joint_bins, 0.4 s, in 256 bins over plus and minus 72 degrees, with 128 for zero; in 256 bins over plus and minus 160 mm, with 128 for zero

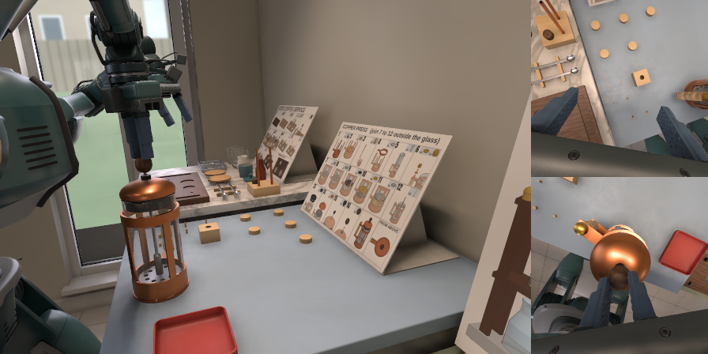R joints 137 21 -103 121 -50 74 53, 280 -29 275, 2 1 -100, 59 -81 0, 22. L joints 122 81 -88 127 -73 90 21, 365 285 310, 36 -21 -91, -49 -87 0, 98. Torso joints 361. Base. Camera 326 -680 367, 26 93 -24, 96 -29 -6

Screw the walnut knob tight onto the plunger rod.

130 127 126 128 130 126 140 30 128 128 128 128 128 128 128 227 128 128 128 128
